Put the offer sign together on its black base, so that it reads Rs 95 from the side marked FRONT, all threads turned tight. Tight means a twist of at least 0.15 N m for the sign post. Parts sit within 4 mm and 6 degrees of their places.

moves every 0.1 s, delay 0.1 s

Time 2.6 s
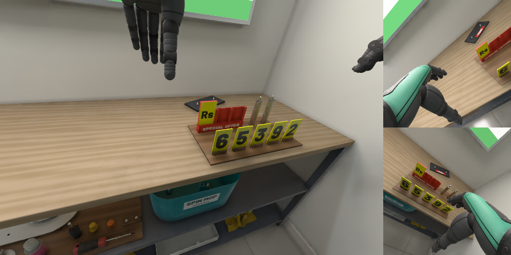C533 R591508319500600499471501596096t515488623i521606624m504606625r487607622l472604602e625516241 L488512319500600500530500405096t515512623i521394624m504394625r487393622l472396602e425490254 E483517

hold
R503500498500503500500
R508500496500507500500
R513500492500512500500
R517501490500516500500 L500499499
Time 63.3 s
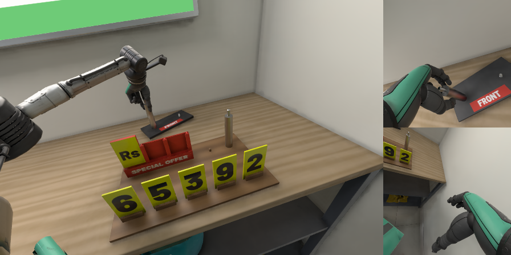C533 R578521219500600499532501595096t515488623i521606624m504606625r487607622l472604602e586527134 L442560395503600500575497433031t515476624i524430625m506430625r490460565l479461559e413520309 E530518

L501502499498449500500
L501502499498455500500
L501502498498461500500
L501501498498467500500
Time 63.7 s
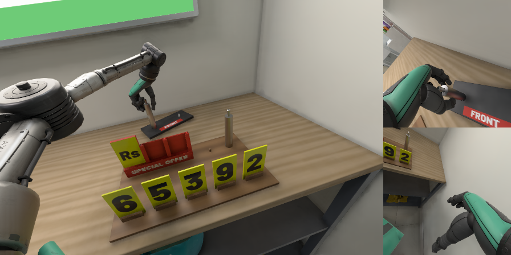C533 R578521219500600499532501595096t515488623i521606624m504606625r487607622l472604602e586527134 L442560395502600502600498495031t515476624i524430625m506430625r490460566l479461559e434521316 E530518

L500500498499479500500
L501500499499491500500
L499500499
hold
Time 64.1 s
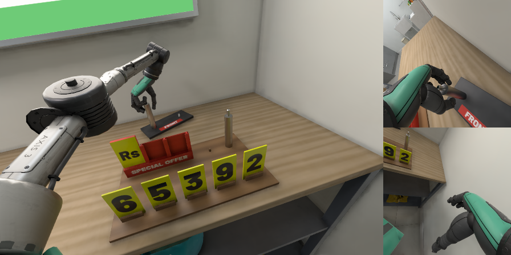C533 R578521219500600499532501595096t515488623i521606624m504606625r487607622l472604602e586527134 L442560395502600501598498521031t515476624i524430625m506430625r490460566l479461559e445522318 E530518

hold
Lt500498500m500501500
Lt500492500i500506500m500507500
Lt500489500i500510500m500511500
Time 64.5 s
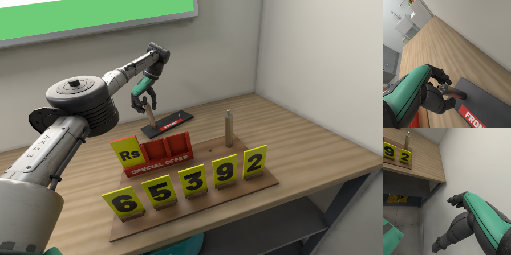C533 R578521219500600499532501595096t515488623i521606624m504606625r487607622l472604602e586527134 L442560394502600501598498521027t515474624i524432625m506432625r490460566l479461559e444522318 E530518

Lt500496500i500508501m500507501
Lt501494498i499501499m500500499r500500499
Lt502483494i498505498m500504497r500500497l500500498
Lt503473489i498510495m499509494l501500497
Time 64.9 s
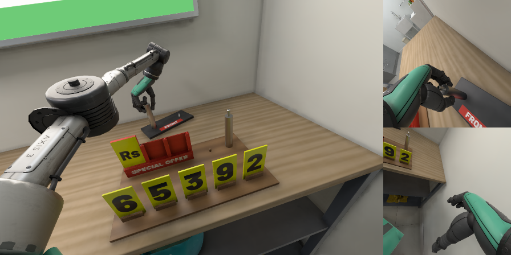C533 R578521219500600499532501595096t515488623i521606624m504606625r487607622l472604602e586527134 L442560394502600501598498521019t515469624i523435625m506436625r490460565l479461559e445522318 E530518

Li498512496r500500497
L499499500501502500500t503474490i498514495m499512495r500500497l501499497
L499498500501512500500r500500497e475492497
L499498500501525500500m500511496r500500497l500500498
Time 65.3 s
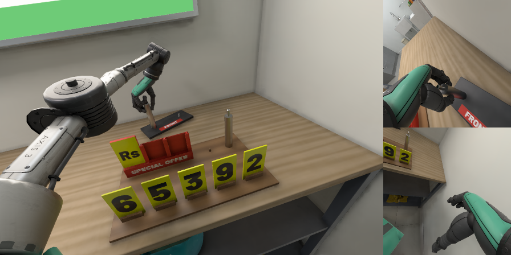C533 R578521219500600499532501595096t515488623i521606624m504606625r487607622l472604602e586527134 L442561394502600501599498514017t515468624i523435625m505437624r491460561l479460555e440521317 E530518

L499498500501533500500r500500497l500500498
L498497501501540500500
L498497502501548500500r500499498l500499498
L499496502501554500500e448503478
